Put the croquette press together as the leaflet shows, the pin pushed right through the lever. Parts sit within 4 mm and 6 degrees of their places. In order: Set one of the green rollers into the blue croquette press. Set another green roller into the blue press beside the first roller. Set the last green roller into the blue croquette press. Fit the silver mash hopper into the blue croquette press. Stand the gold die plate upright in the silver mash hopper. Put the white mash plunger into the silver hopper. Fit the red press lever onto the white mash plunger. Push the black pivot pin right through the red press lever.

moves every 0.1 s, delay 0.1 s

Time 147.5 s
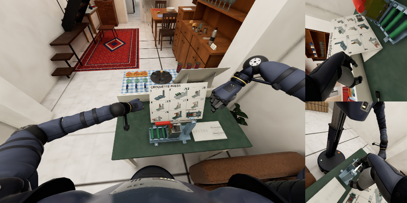C552 R582605318502599488409497459031t515515624i515579626m506543574r490540566l479539559e634554267 L474649350479583552407500462020t515477624i515429625m506457574r490460566l479461560e392596280 E499552

L476526525504473504500
L476526525504473504500
L476525525504472504500e530520506
L476525525503472505500e534516510
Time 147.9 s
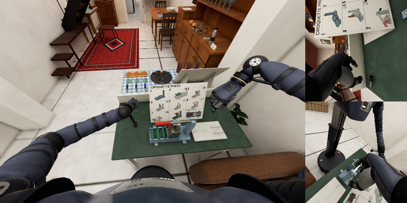C552 R582605318502599488409497459031t515515624i515579626m506543574r490540566l479539559e633554267 L462660361455578544430500429020t515477624i515429625m506457574r490460566l479461560e402608279 E499552

L477525526502473505500e537513512
L478525524502475505500
L482522519502479504500
L487518513501485503500
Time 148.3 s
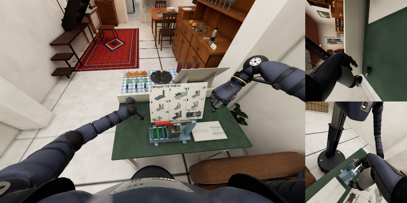C552 R582605318502599488409497459031t515515624i515579626m506543574r490540566l479539559e633554266 L450672372435572523467500406020t515477624i515429626m506457574r490460566l479461560e420614284 E499552

L492513507500491502500
L497509502500496501500
L500505501
L501502500
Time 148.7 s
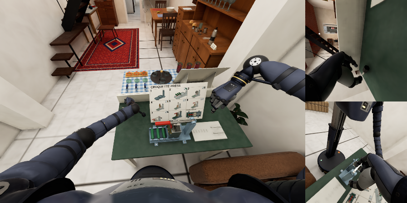C552 R582605318502599488409497459031t515515624i515579626m506543574r490540566l479539559e633554266 L447676375431571516478500402020t515477624i515429626m506457574r490460566l479461560e425614286 E499552

hold
hold
hold
L499504500
L499509500
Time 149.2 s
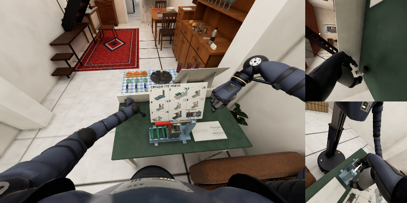C552 R582605318502599488409497459031t515515624i515579626m506543574r490540566l479539559e633554266 L447677375431571516478500403020t515477624i515429626m506457574r490460566l479461560e426614286 E499552

L499514500
L499517500
L500514500
L500508500
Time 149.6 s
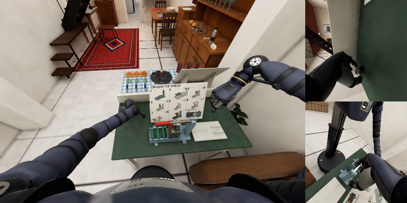C552 R582605318502599488409497459031t515515624i515579626m506543574r490540566l479539559e633554266 L447682375431571515478500402020t515477624i515429626m506457574r490460566l479461560e429615286 E499552

hold
hold
hold
L500500500t500496500i499504500
Li499505500
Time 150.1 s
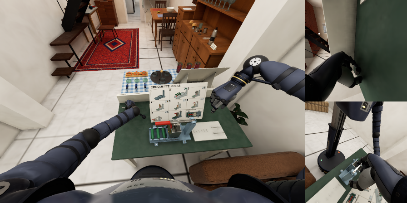C552 R582605318502599488409497459031t515515624i515579626m506543574r490540566l479539559e633554267 L447685375431571516478500403020t515477624i515429626m506457574r490460566l479461560e430615286 E499552

Lt500496500i500506500
Lt500497500i501506500
Lt500497501i501506500
Lt500497501i501506500
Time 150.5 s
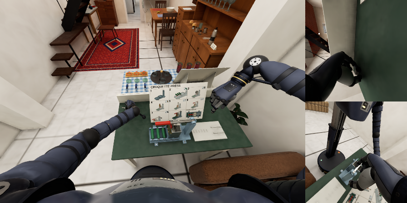C552 R582605318502599488409497459031t515515624i515579626m506543574r490540566l479539559e633554266 L447685375431571516478500403012t515473624i515435626m506457574r490460566l479461560e430615286 E499552

Lt500496500i500507500
Lt500495498i500506498
Lt501487496i502513495m500500498r500500497l500500498
Lt502483495i503515494m500500497l501500497
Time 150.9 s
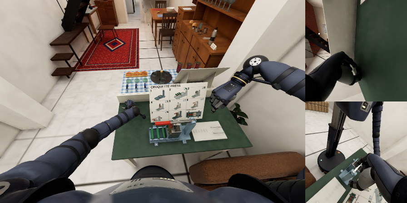C552 R582605318502599488409497459031t515515624i515579626m506543574r490540566l479539559e633554266 L447684375431571516478500403009t515472625i515439626m506457574r490460566l479461560e430615286 E499552

Lt501490497i501508497m500500497r500500497
Lm500500497r500500497l501499497
Lm500500497r500500497
Lm500500497r500500497l500500498
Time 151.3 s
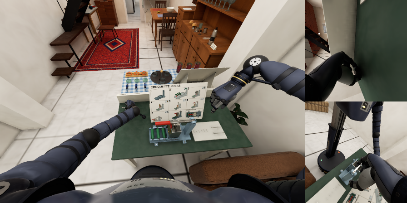C552 R582605318502599488409497459031t515515624i515579626m506543574r490540566l479539559e633554267 L447685375431571516478500403006t515470624i516441625m506456571r490460563l479460557e430615286 E499552

Lm500500497r500500497l500500498
hold
L500497500t501491498m500500497r500499497l500499498
L501492499
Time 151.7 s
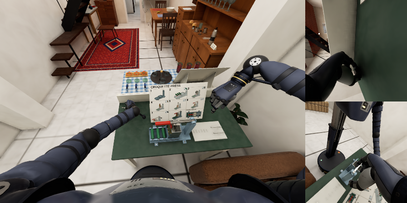C552 R582605318502599488409497459031t515515624i515579626m506543574r490540566l479539559e633554266 L447684375431571516478500403006t515470624i516440625m506456567r490460559l479460554e430615286 E499552

L503488493501502500500m500500497l500499498
L507485484502504499500
L514484472503506498500t501490497i502510497m500499498r500499499l500499499e474504483
L520486462505509498500e473505478
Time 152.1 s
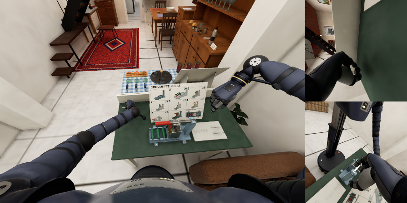C552 R582605318502599488409497459031t515515624i515579626m506543574r490540566l479539559e633554266 L450679371433571520474502404007t515470624i516441625m507456564r490459557l478459551e425616283 E499552

L524489454506511498500t501488497i502512496r500498499e474507473
L526491449506512498500t501486496i502514495e477507471
L527491447506512498500t501484495i502516494e480507472
L527492447506512497500t502482494i503518493e484506473
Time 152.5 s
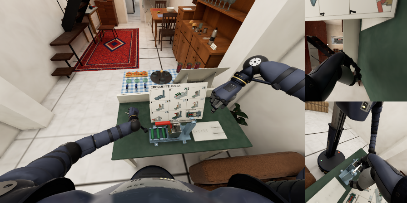C552 R582605318502599488409497459031t515515624i515579626m506543574r490540566l479539559e633554267 L460674351440571537458512410006t515469624i516441625m507455563r490457556l478458551e413619272 E499552

L527492447506512497500t502480493i503520492e487505474
L528491448506513497500r499500500e490504476
L531491451506513497500e494505480
L534490455506512496500e499506483
